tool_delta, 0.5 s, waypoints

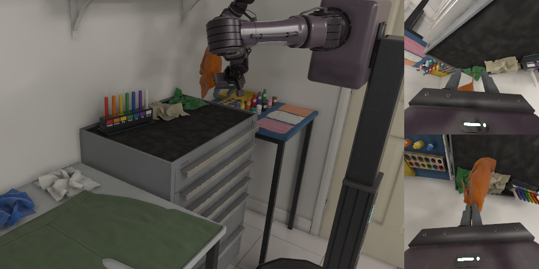R 94 226 1647, -42 87 27, -38 10 -92, 3. L 110 426 1446, -19 75 63, -96 -1 -29, 49. Base. Camera 1545, 3 39 92, 100 -7 0

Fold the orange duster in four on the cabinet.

R498500499500499504499 L501500499500498499500 B500500500
